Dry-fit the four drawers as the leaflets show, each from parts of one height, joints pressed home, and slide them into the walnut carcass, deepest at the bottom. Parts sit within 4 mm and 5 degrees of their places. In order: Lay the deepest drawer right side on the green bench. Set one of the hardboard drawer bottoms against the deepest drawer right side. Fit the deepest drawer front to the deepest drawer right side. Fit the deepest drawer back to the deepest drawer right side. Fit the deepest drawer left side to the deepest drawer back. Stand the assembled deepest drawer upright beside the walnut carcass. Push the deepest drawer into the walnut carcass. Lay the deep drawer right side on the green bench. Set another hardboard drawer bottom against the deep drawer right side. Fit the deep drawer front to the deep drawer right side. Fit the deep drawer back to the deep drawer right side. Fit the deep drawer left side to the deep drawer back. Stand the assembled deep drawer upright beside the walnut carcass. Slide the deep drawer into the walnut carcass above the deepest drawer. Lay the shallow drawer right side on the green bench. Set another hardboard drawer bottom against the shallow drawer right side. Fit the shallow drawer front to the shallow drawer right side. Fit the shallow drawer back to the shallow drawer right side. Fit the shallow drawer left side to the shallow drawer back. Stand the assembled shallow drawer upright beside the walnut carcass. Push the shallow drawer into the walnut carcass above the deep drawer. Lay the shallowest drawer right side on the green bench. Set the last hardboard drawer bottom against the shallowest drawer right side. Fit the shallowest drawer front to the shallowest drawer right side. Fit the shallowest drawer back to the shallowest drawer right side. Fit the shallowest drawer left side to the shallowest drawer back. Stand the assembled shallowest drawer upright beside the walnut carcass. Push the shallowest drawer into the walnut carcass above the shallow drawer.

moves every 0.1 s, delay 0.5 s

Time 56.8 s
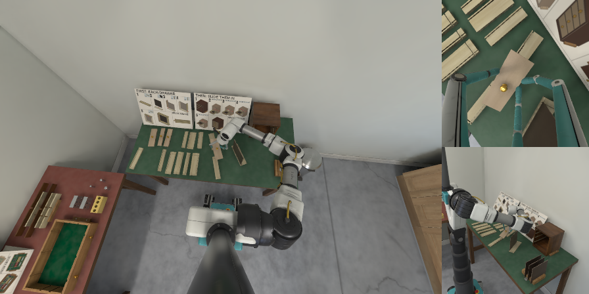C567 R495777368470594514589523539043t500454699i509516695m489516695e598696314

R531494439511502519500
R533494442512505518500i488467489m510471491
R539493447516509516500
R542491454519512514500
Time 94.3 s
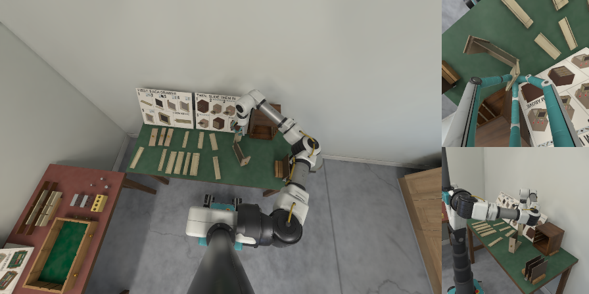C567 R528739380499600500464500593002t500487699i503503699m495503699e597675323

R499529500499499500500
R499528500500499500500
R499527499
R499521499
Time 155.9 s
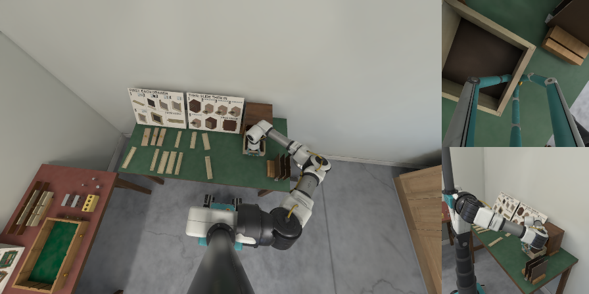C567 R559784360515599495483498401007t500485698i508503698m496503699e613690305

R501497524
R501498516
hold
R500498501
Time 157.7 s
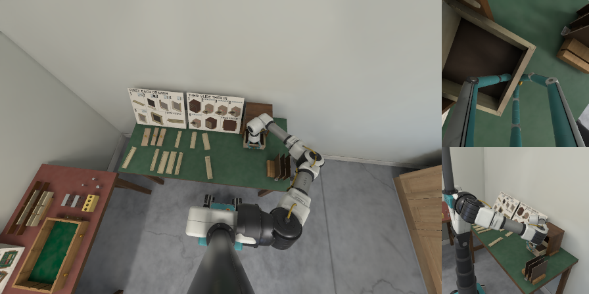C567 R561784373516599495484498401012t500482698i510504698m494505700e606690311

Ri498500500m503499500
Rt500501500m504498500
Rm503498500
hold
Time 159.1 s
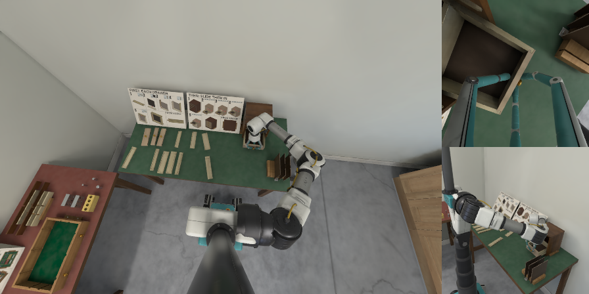C567 R562780373516599496484498401028t500480699i518511699m482510699e608688311

R487502482516461492500
R487506484515463492500
R488512488513466493500
R489517492512470494500
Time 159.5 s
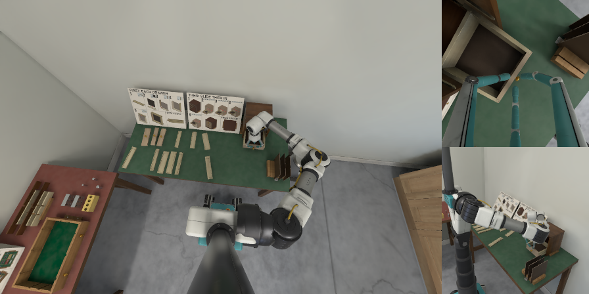C567 R560773372520598507504507400028t500480699i518511699m482510699e612684309

R490521496511473495500
R491522498510475495500
R493520505509478495500
R495515514508482496500
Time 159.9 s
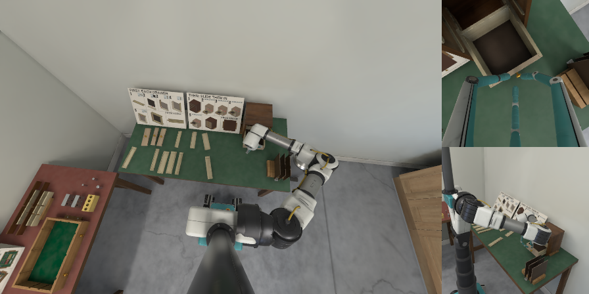C567 R556774369520592534548522415028t500480699i518511699m482510699e618682304

R499509526505489498500e499498502
R502504534e495495508
R504501541501498500500t500497501
R504500542t500496501i502499500
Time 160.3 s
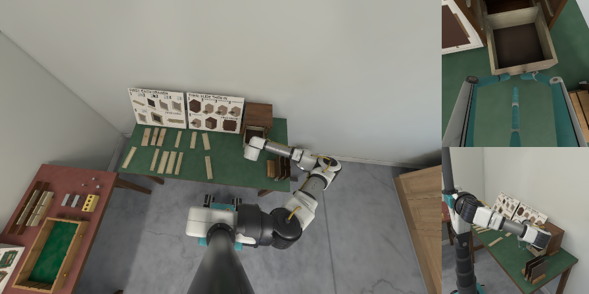C567 R552781369512585551573527437028t500480699i518511699m482510699e620685300

R504498539
R503498535t500497501
R502498528t500498501
R501498520
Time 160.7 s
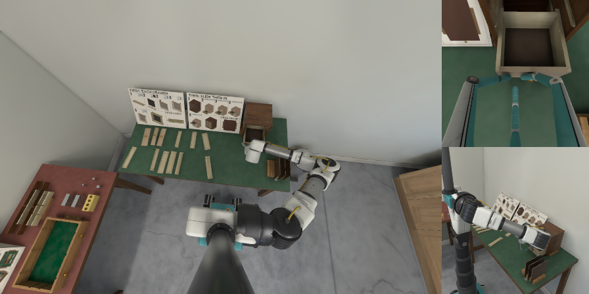C566 R552784378507582556581528449026t500482699i516511699m482510699e618684303

R500498511t500499501
hold
hold
hold
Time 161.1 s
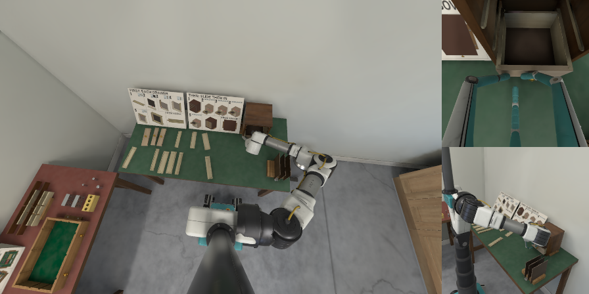C567 R553785390507582556581528449029t500479699i518510699m482510699e615684306

R499497491i500500501
R497495480500500500500
R495495473e510496492
R495495473t500501499
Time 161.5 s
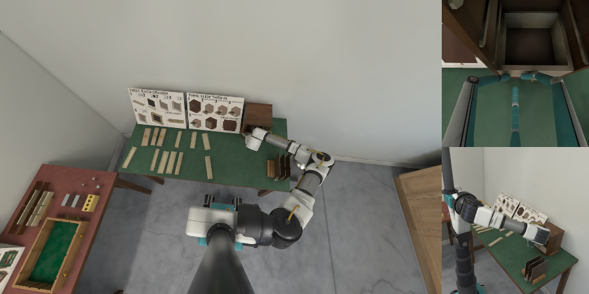C566 R554784394506582556582528450028t500481700i518510699m482510699e614684308

R497496482
hold
hold
hold
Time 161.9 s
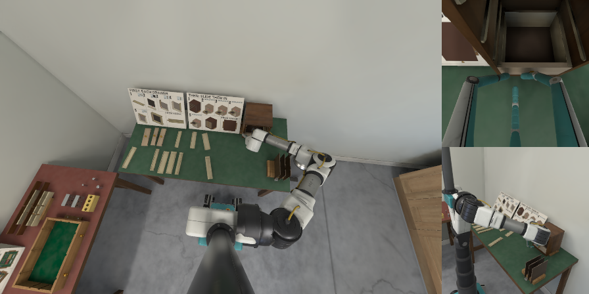C567 R553784389506582556582528450029t500478701i518511700m482510699e616683305

hold
R486497494497499499500t500495500i504502499m495503500
R472496488495497498500t500489500i509505499m490506500
R456495482492495497500t500485500i513508500m487508500
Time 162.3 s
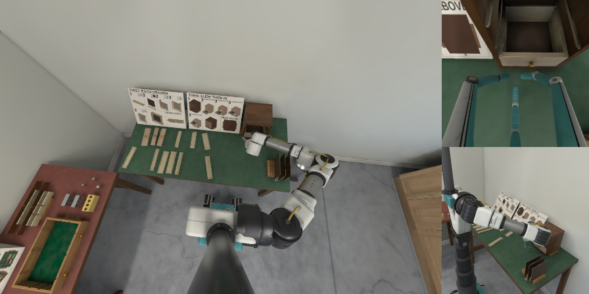C567 R552783385506582556582528450029t500479700i518510700m482510699e617683304

R447495479491494497500t500485500i514508500m486508500
R441494477490493497500t500490500
R439495476489493497500i505503500
R439495475489493497500e461502527
R439496475489492498500e459502526
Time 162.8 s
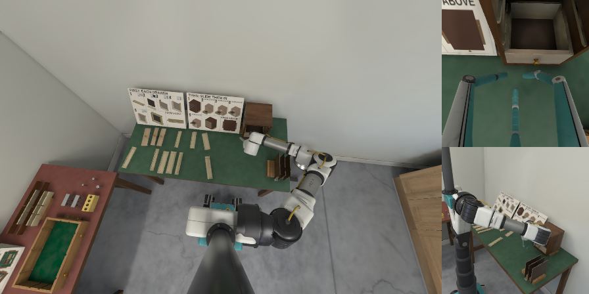C567 R545782382506585553583525451051t500468700i527516699m473516700e613683308

R440497475490492498500
R440498475490492498500
R439499475489492498500
R439500476489492499500
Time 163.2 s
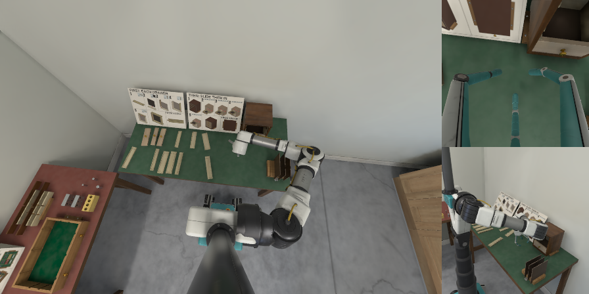C567 R526781373505590542588516455071t500458700i536521699m464521699e601685317

R439501476489492499500
R440502476490492499500
R440504475490492499500
R440505475490492500500
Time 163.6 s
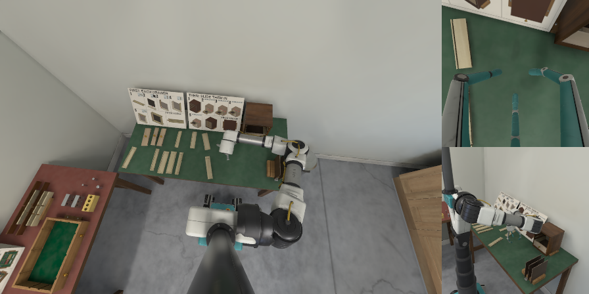C567 R506781364504595532592509462071t500458700i536521699m463521699e586686325

R439506475490492500500
R440506476490492501500
R440507476490492501500
R443507477490492501500
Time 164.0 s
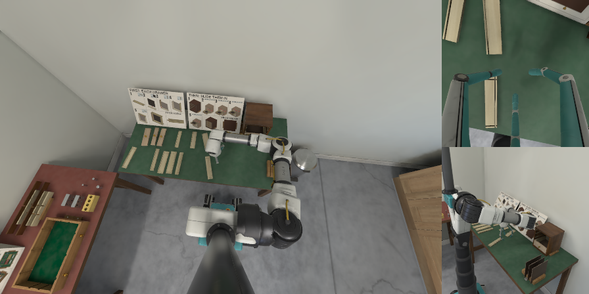C567 R486782356503598520595503470071t500458700i536521699m463521699e569690330

R451506480492493501500
R462505484494495501500
R476502490497497501500
hold
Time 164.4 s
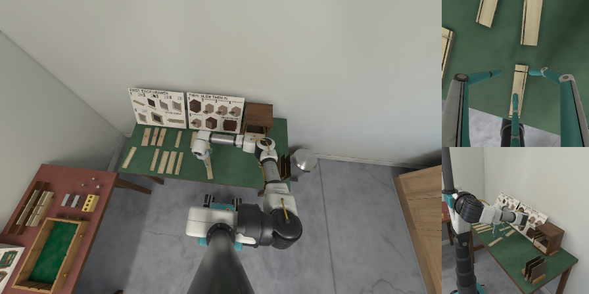C567 R466785347502600508598500479071t500458700i536521699m463521699e551694330

hold
hold
hold
hold
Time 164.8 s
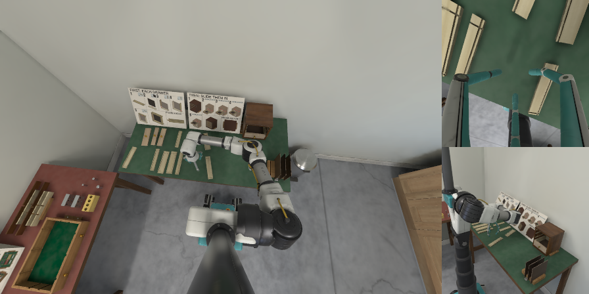C567 R452787341501600500599499486071t500458700i536521699m463521699e538696328

hold
R500500499
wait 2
R500499499 B500503500
B500513500
B500526499
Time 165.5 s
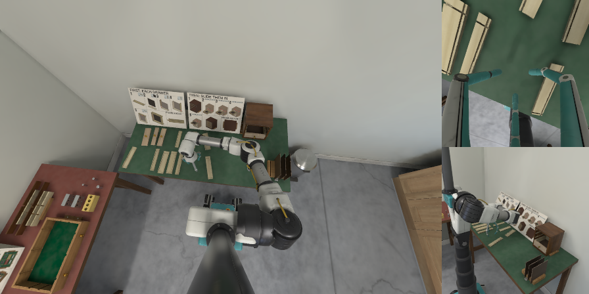C567 R451787340500600500599500486071t500458700i536521699m463521699e538697328

B500540499
B499551499
B499558499
B499562498
B500562498
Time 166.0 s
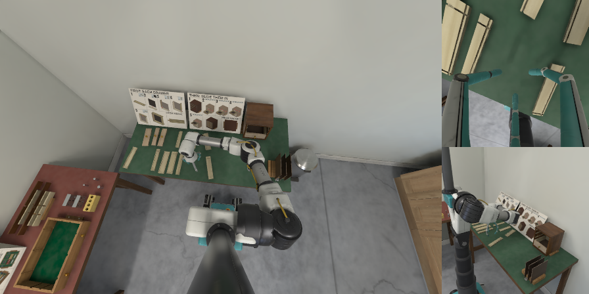C566 R448786341499600500599501486071t500458700i536521699m463521699e532697328

B500559499
B500554499
B499546499
B499535499
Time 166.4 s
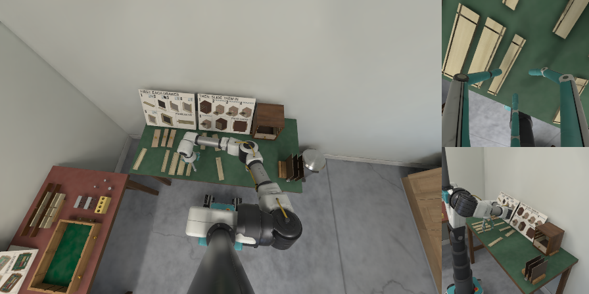C566 R448787341500600500599499486071t500458700i536521699m463521699e533697328

B500523499
hold
hold
hold
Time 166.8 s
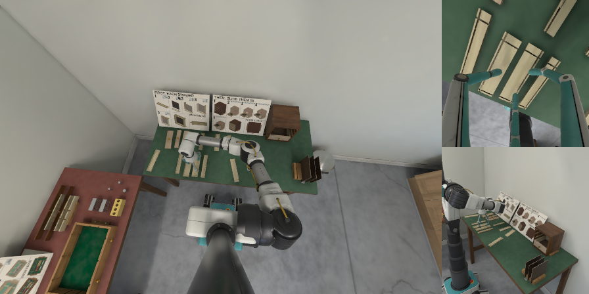C567 R453787340501600500599499486071t500458700i536521699m463521699e540697327

hold
R498500499
hold
hold
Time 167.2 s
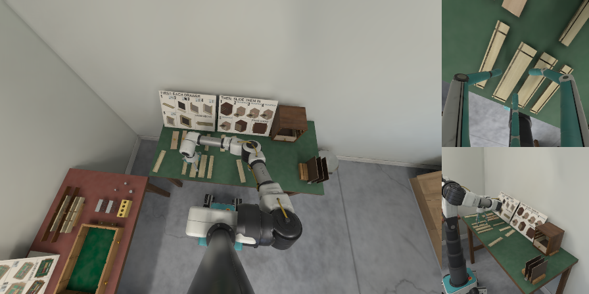C567 R455787340501600500599499486071t500458700i536521699m463521699e544696327

hold
hold
hold
R499507498
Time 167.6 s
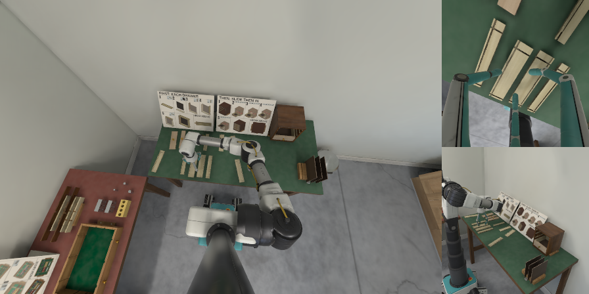C567 R451787340500600500599500486071t500458700i536521699m463521699e537697328

R498515497500499500500
R498520496
R498518497501499500500
R499512498
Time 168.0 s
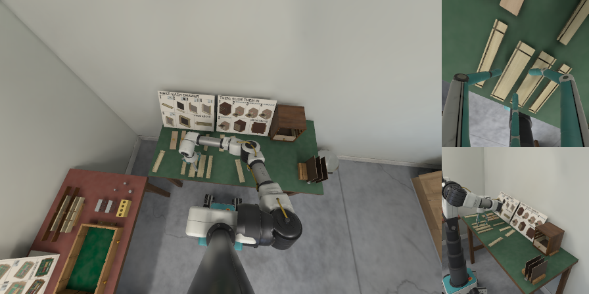C567 R452787340500600500599500486071t500458700i536521699m463521699e538697328

hold
hold
hold
hold
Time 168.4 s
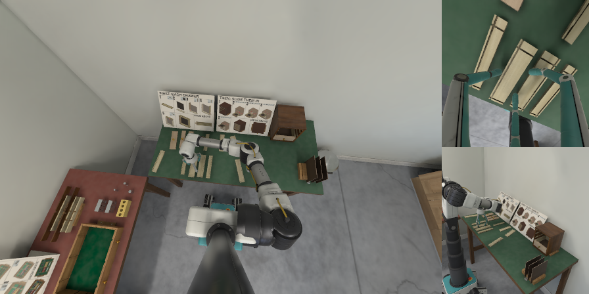C567 R451793340500600500599500487071t500458700i536521699m463521699e537699326

hold
hold
R499499499
R498499499
hold
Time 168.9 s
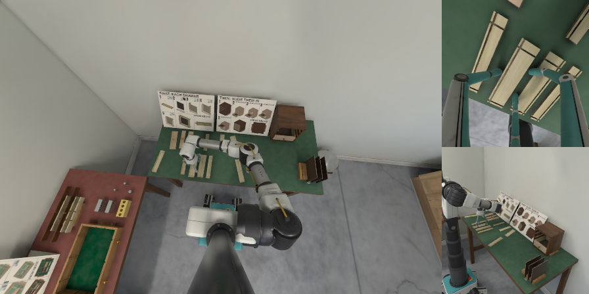C567 R451794340500600500599500487071t500458700i536521699m463521699e537700326

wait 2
Rt500503500i498498500m502499500
Rt500505500i496497500m504498500
Rt500505500m504498500
Rt500505500i496498500m504498500
Rt500505500i495498500m504497500
Rt500501500m504497500
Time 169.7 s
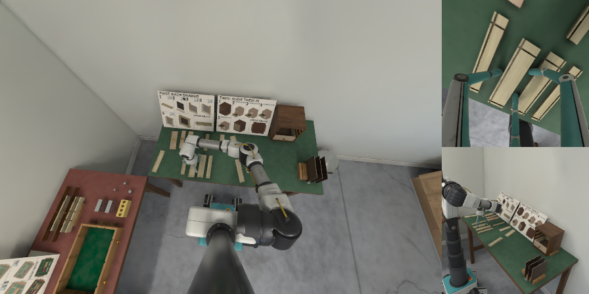C567 R451794340500600500599500487070t500459700i536521699m464521699e536700326

Ri501500500m504497500
Rm504497500
Rt500502499i498498499m501499499
Rt500510498i488492498m509494498
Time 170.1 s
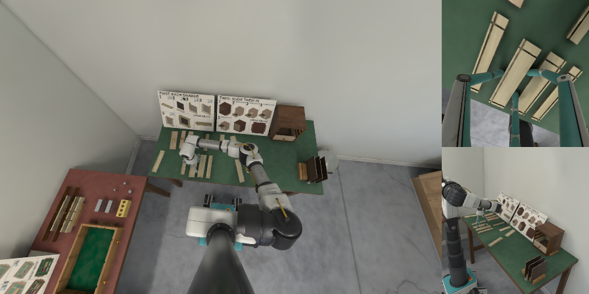C567 R451794340500600500599500487060t500464700i531518700m468519700e536700326

Rt500518496i479487495m518488495
Rt500522494i478486493m523484492
R500498500t500523494i487486495m515485494
R500491500t500521495i497485497m505485497
R500482500i501484499m499483499
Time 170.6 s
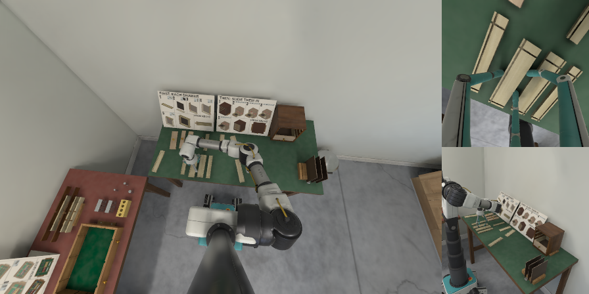C567 R451794340500600500599500487055t500464699i528517699m472517699e536700326

R499473499i501483498m499482498
R499471499
R499478499i502483498m498482498
Ri503483498m497482498
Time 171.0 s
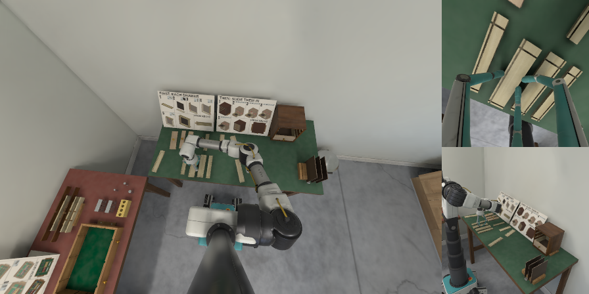C567 R451794340500600500599500487038t500465699i514516696m486515696e536699326

Ri504483498m496482498
R499498499
hold
hold
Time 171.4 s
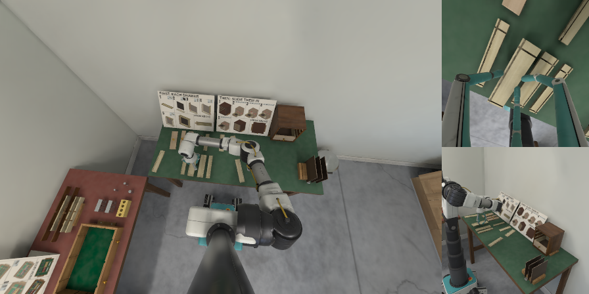C567 R451785340500600501599500487039t500463699i515514697m485513697e538695328

B500497500
B500487501
B499471502
B499457502
B499446502
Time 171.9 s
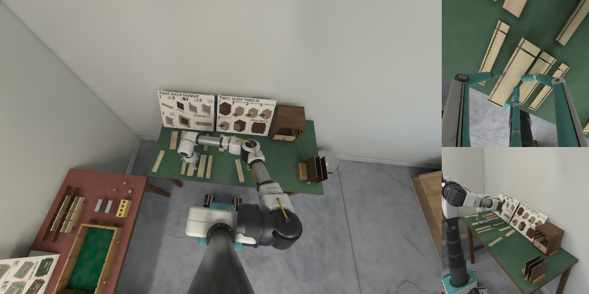C567 R451784340500600500599500487039t500461699i515512696m485512697e538695328

B499441503
R504498499500500501500 B499441503
B499447503
B499457502
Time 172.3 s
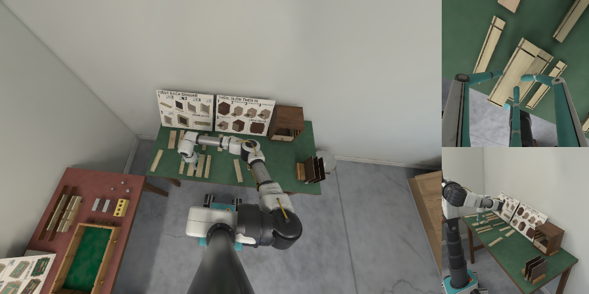C567 R455785339501600500599499487039t500461699i515512696m484512697e545695328

B499469501
B500483501
hold
hold
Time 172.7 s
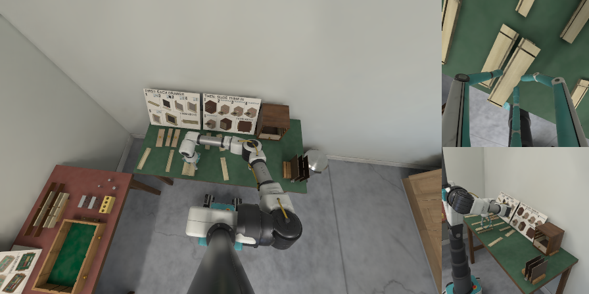C567 R451784340499600500599501487039t500461699i515512696m484512697e538695329

hold
hold
hold
hold
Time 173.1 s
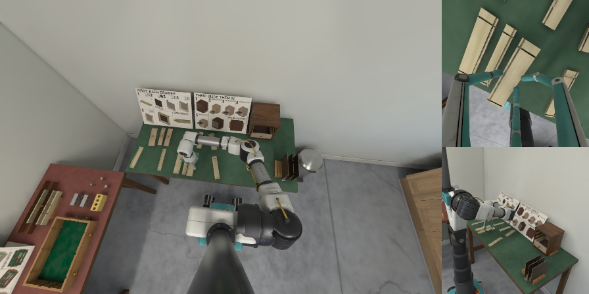C566 R446784340499600500599501487039t500461699i515512696m484512697e531695329

Rt500525494i505485499m497484498
hold
hold
hold
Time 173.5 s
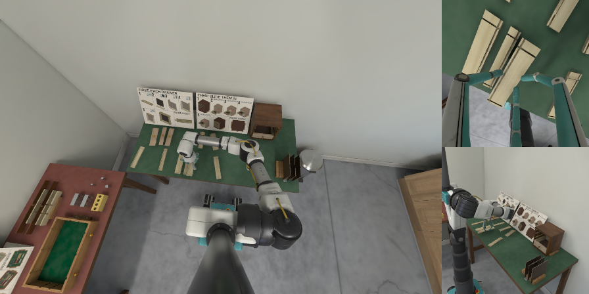C567 R451784340500600500599500487039t500461699i515512696m484512697e538695328

R513498503500498500500 B500500500
R529497507500495500500
R547496512500492500500
R558495514500491500500
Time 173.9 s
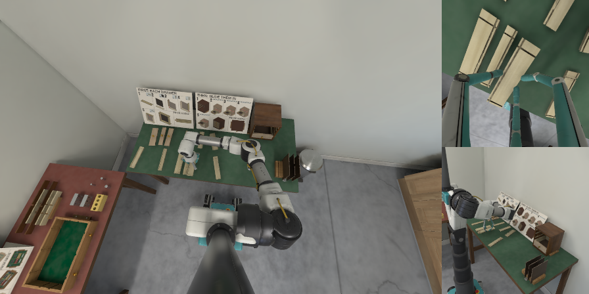C567 R451784340500600500599500487039t500461699i515512697m485512697e538695328

R563495515500490500500
R565496515500490500500
R565497516500489499500
R565499516499489499500
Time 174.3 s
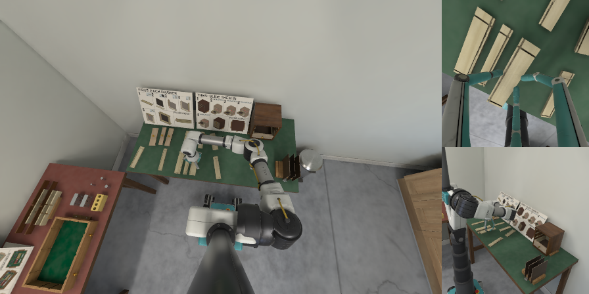C567 R459784342500600500600500492039t500461699i515512697m485512697e546694330

R565500516499489499500
R565502516499489500500
R564503516500489500500
R564505516500490499500
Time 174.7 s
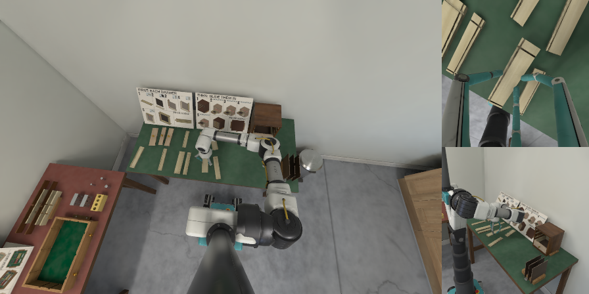C567 R480783347499600501600501504039t500461699i515512697m485512697e566691330

R563506516500490499500
R563508516500490499500
R563509515500490499500
R560510515500490500500
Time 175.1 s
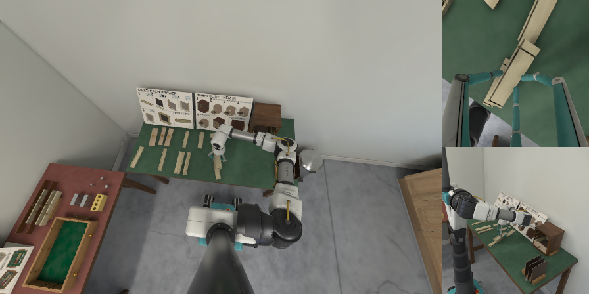C567 R502783353499600500599501517039t500461699i515512697m485512697e584687326

R550512512500492500500
R536515509500494500500
R520516504
R508516501
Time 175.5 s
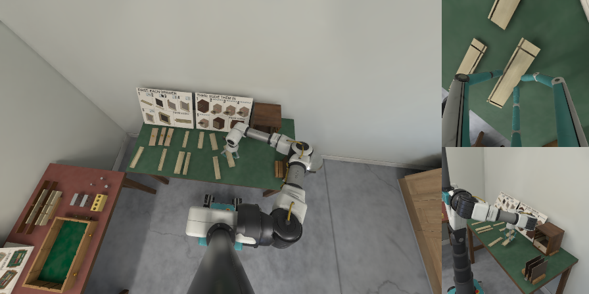C567 R523786359500600500596500528039t500461699i515512697m485512697e598685320

R502511500
hold
hold
R499499499
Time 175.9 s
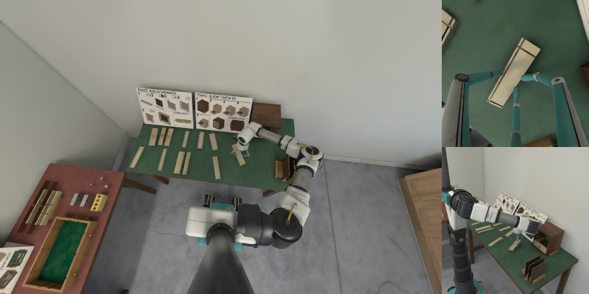C567 R537791363500600500593500536039t500461699i515512697m485512697e604685315

hold
R499499499500499500500
hold
hold
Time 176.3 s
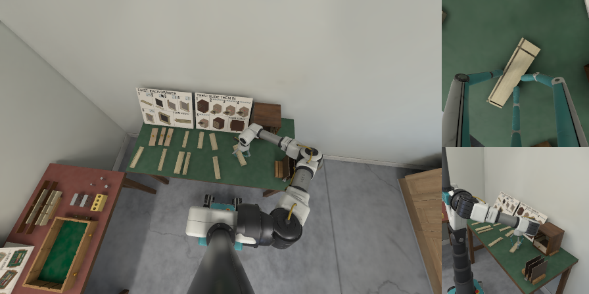C567 R538794363500600500593500536039t500461699i515512697m485512697e604687314

hold
Rt500513498i501495500m499494500
Rt500501500i500500501m500500501
Rt500499500i501500500m499500500
Rt500498500i502500500m498500500
Rt500498500i503500500m497500500
Rt500498500i504501500m497501500
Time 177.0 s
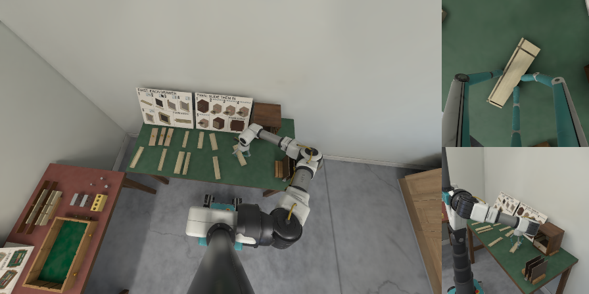C567 R538794363500600500593500537039t500461699i515512697m485512697e604687314

Rt500492500i514506501m486506501
Rt500492500i517507501m482508501
Rt500496500i514506501m485506501
Rt500501500i508503501m492503501
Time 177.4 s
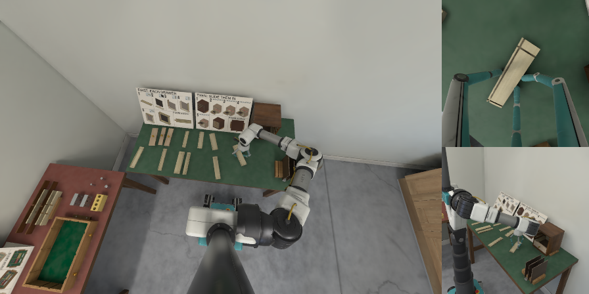C567 R538794363500600500593500537043t500458699i516514697m484514697e604687314

Rt500504500
Rt500504501
R499495499t500504500
R499488499
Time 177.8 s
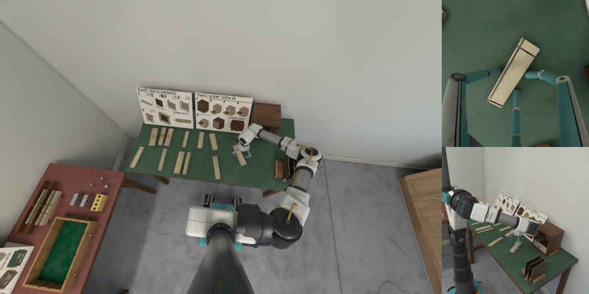C567 R538794363500600500593500537071t500450699i532520698m468520698e604687314

R499481500
R499477500
R499480499
hold
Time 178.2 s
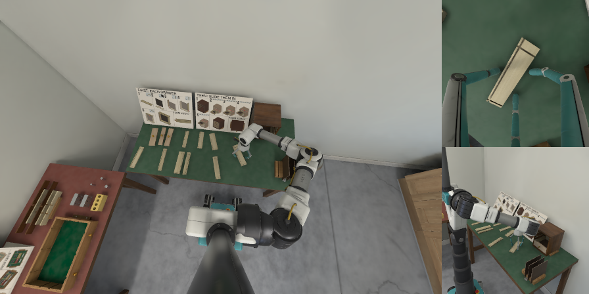C567 R538794363500600500593500537075t500455700i537522699m463522699e604687314

R499494499
hold
hold
hold
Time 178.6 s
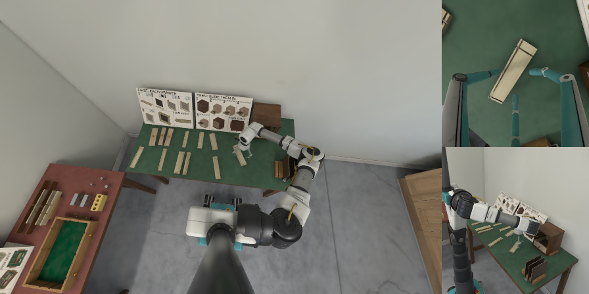C567 R538789363500600500593500537074t500456699i537522699m463522699e606684314

R511493494501503500500t500503500i498498500m502498500
R524486488501505500500t500508500i493495500m507495500
R538477482501508500500t500512500i490494500m510494500
R546471478500509500500t500512500i490494500m510494500
